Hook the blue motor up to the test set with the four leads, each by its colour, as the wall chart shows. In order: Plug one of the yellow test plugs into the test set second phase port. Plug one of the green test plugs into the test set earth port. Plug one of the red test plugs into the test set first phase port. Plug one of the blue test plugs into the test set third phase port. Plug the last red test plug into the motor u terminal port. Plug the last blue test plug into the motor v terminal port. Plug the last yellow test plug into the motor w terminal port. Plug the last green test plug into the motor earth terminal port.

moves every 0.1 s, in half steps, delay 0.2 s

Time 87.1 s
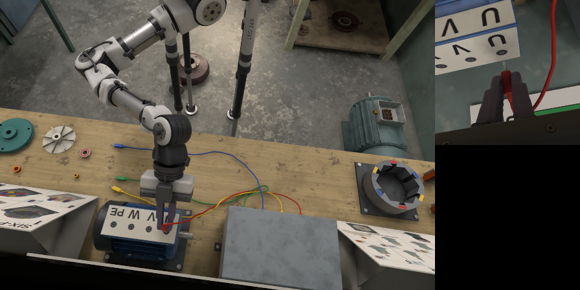C563 R479661276490568427599501487012e426644384

R500516500
R500514500
R500510500
hold
hold
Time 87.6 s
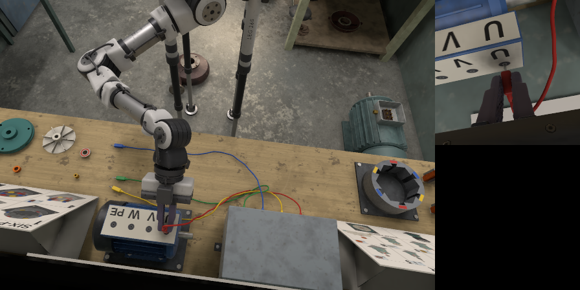C563 R479664276490567427599501487012e426646384

R499514498
R500522500
R500524500
R500528500
R500528497507500499500
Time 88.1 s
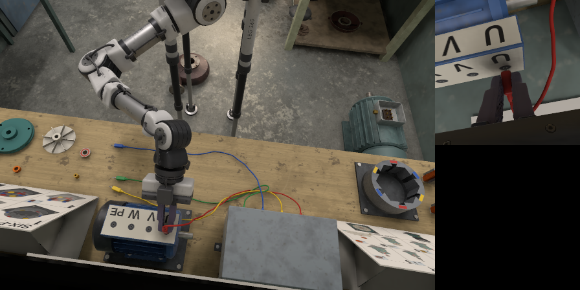C563 R479665276490566426599501487012e426648385

R500520497511500498500
R500520497511500498500
R500518497510500499500
R502508499503500500500
R500498500497500500500e497494503
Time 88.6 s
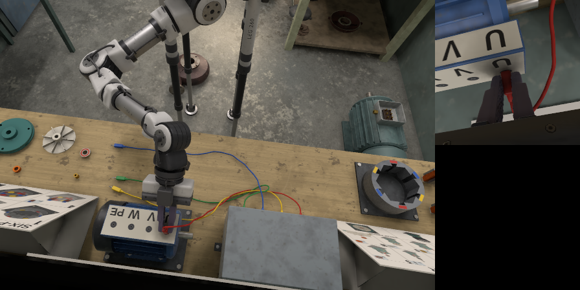C563 R479667276491569428599500488012e427647384

R500496500497500500500
R500494500
hold
hold
R500494500498500501513
hold
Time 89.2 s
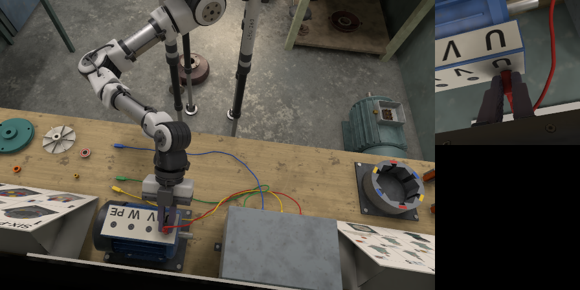C563 R479667276491568428599500488012e426647385

hold
hold
hold
hold
R502498511
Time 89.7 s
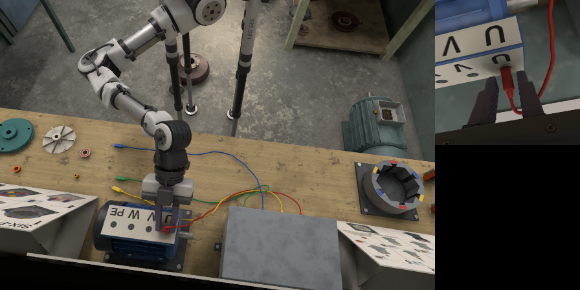C563 R479666276490568427599501488025e426646384

R503488534501500504500
R502482557502498511500
R497484572504494520500e475474530
R488494574508492527500e475466530
R481506564510492533500e477460523
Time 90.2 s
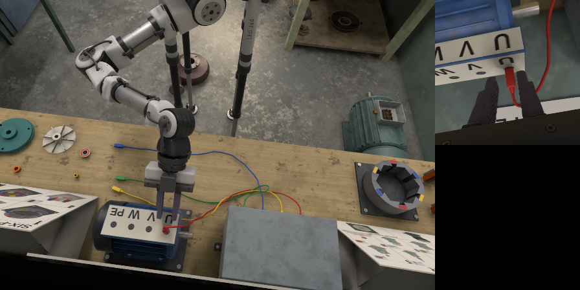C563 R479662287486568428599509490025e423644389

R478514554512492535500
R475516551513492534500
R475514551515492532500
R475514551518490532500
R475514548519490531500
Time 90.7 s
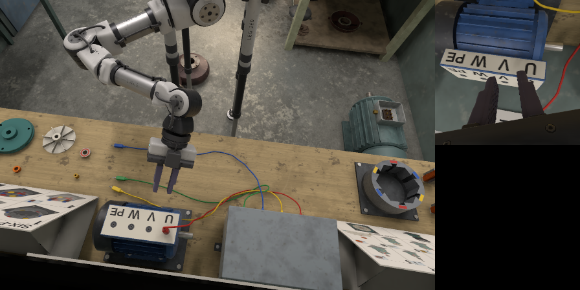C563 R474665302471569433592539500025e418634394

R477516547519492531500e494454505
R477514547521492530500
R476514545523490530500
R474514544525490529500
R476514542525490526500
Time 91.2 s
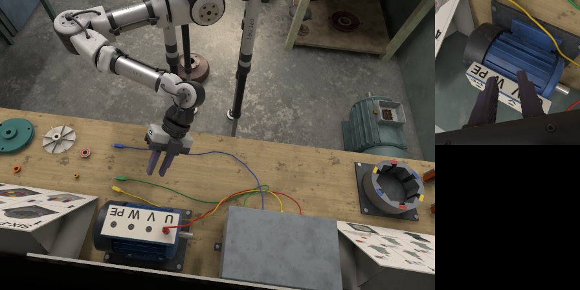C563 R467669315456570443576562518025e416623397

R476514542527490524500
R476514542527490524500
R476514539528490523500
R476514539528490520500e506458500
R478514538530490519500e512432495
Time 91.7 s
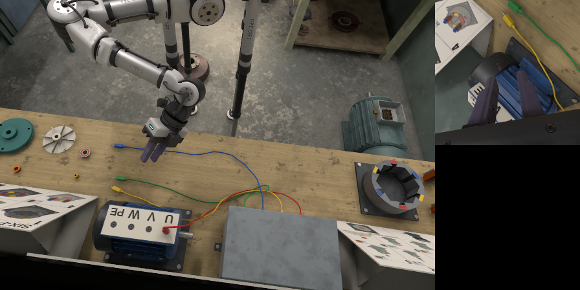C563 R461673327445571456557571542025e416615398

R476514537531490518500e513436494
R475514535533490516500e510458496
R475514535532490515500
R476514534533490514500
R478514533535488512500
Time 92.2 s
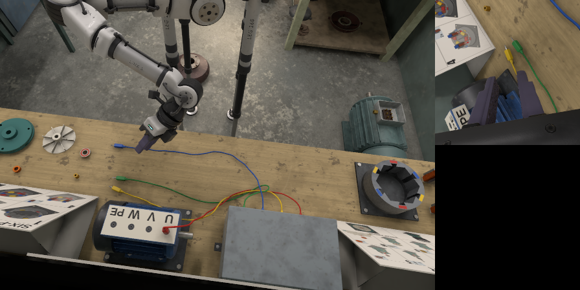C563 R454676337437572470541563566025e419602398

R475514530533488511500
R475514530533490508500
R477514528535490507500
R476514527535488507500
R476514527535488504500
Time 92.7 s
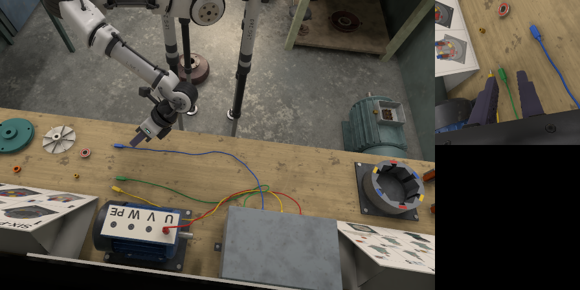C563 R447680345433573487527541587025e419598398

R477514525535488501500e503484503
R476520521534488499500
R478534517533488498500
R479544513527490498500
R485544508520492499500
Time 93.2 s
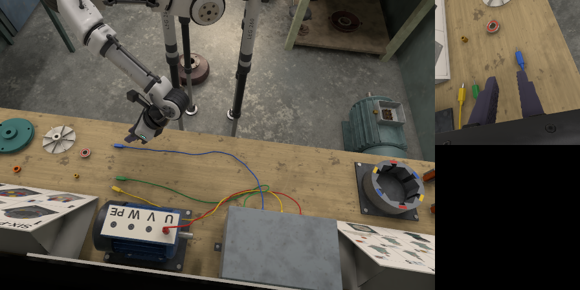C563 R440687352433574504515508599025e420596398

R490534504513496499500
hold
R500502500502500499500
hold
hold
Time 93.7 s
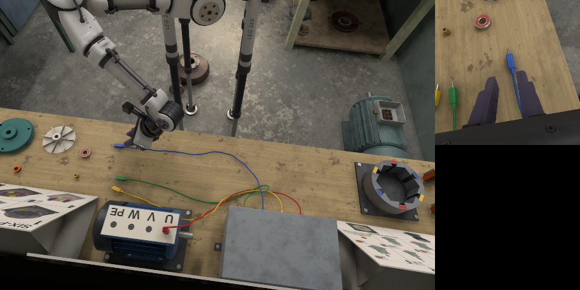C563 R439693352433574509512500599025e420600396

R484514503
R467528508
R458536510
R457538508
R466536506
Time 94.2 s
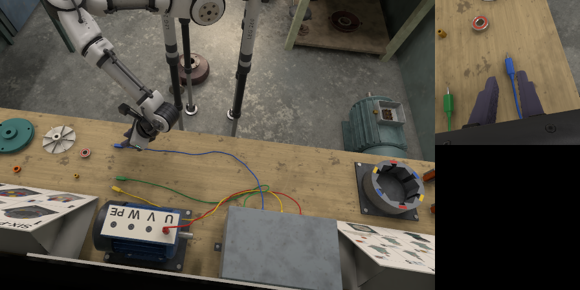C563 R433698354433574509513500599025e418602399

R474532504
R481530503e497512503
R484526503e497510503
R490516501e500506497
Re498502501
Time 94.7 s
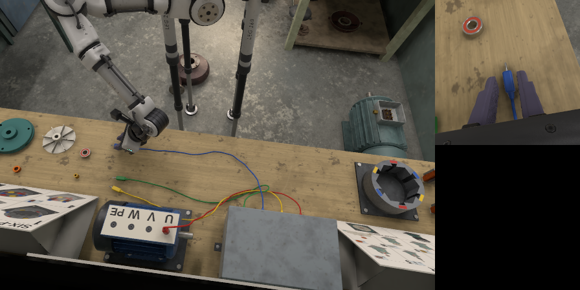C563 R426707355433574509512500599025e416607401

hold
hold
R502508499498500501500
R503516500498500501475
R501514502
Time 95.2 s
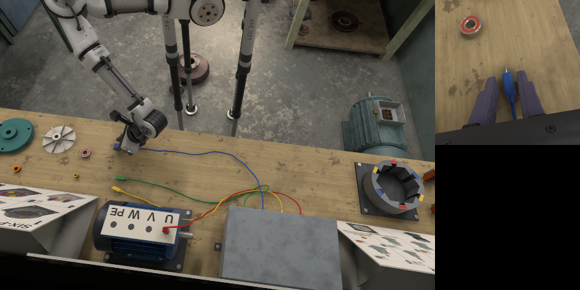C563 R425708355433574508512500599025e416608401

R500506500
hold
hold
hold
R499500498
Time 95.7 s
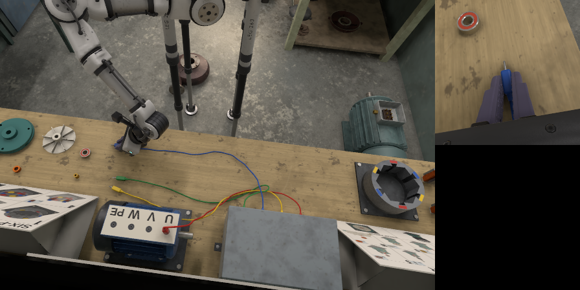C563 R426709355433573509513500599012e416609400

R503480497492502499500
R512454495487504501500
R519430491480508501500
R524418485473510502500e504454520
R523430472469512501500e506464510
R524448461466512501500e504484502
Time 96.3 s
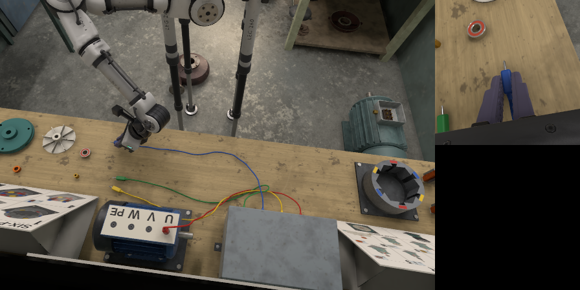C563 R429698354433574502517512598012e416601405

R523460456465514499500
R523462456466512498500
R523462456466512495500
R524464455465512493500
R524468455467512492500
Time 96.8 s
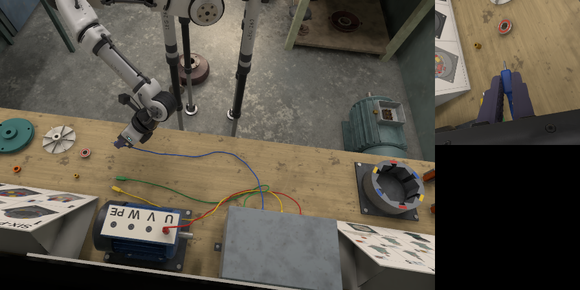C563 R435685343433573487528542586012e417599405

R523468456468512491500
R523468456467512489500
R523470456465512488500
R524472455467510486500e497512497
R524472455468510485500e497510497
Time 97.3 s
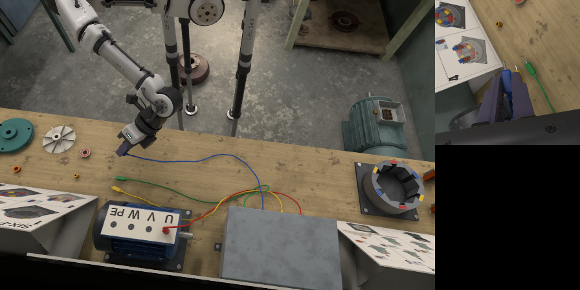C563 R442675331436572471542563565012e416603404

R526472456469510482500
R526474456470510481500
R524476458472512480500
R526476456473512478500
R526478456472510477500
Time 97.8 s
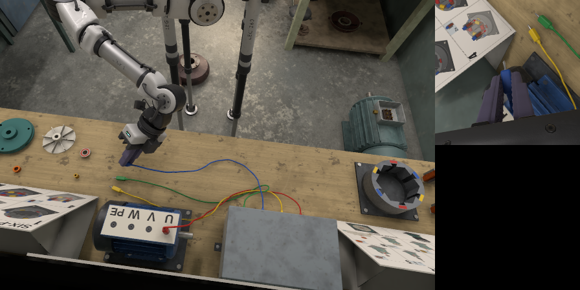C563 R448668319444571457558571540012e415608403

R525480459473510476500
R525480459475510474500
R526480456475510474500e501524492
R526482456476510473500e502524490
R525482459479510473500e502534487
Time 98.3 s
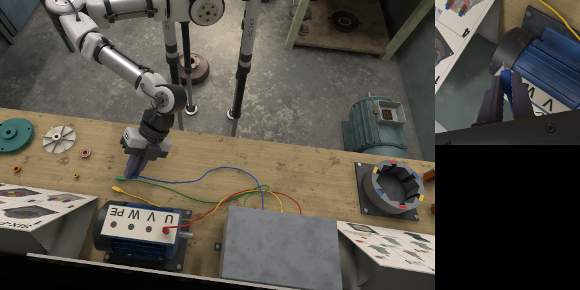C563 R455662307455570445577562516012e415617400

R525482459481510472500e504538486
R525484459481510469500e504538489
R525488459481510469500e507540486
R528488459484508469500e507538486
R527488461485508468500e511536482
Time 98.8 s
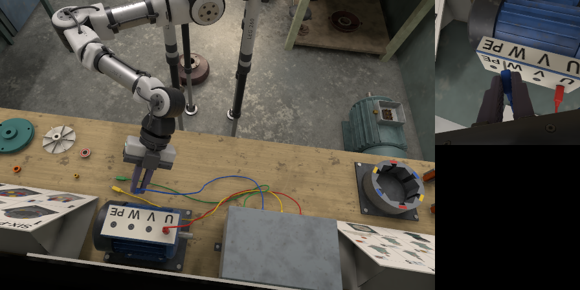C563 R462658296468569435592540498012e417626396

R525488459487510466500
R520498456488508468500
R512506453491508471500
R505512454493506477500
R499516459494504484500e511522488
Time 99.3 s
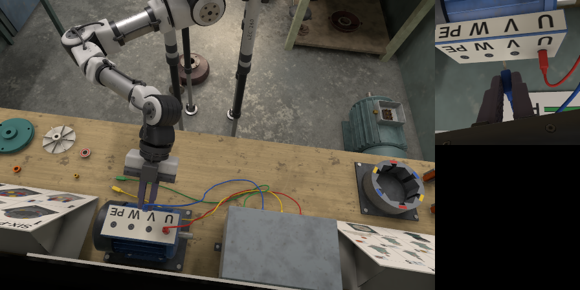C563 R468656284483568429598511486012e420637391

R497510476498502491500
hold
R501500502
hold
hold
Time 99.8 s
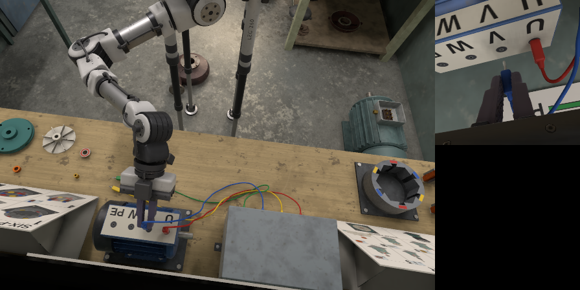C563 R468659277488568427599500483012e422639389

hold
hold
R499510498
R499518498503500500500
R499520498
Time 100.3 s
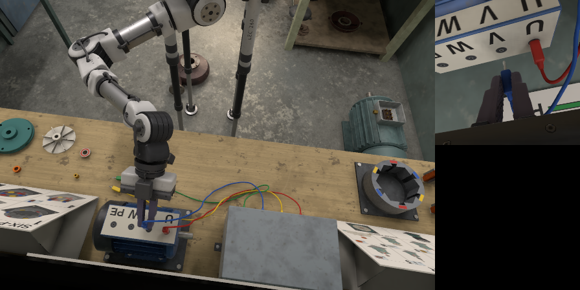C563 R468659277488568427599500483012e422640389

R500518500503500500500
R500516500
R500514500
hold
R499508498
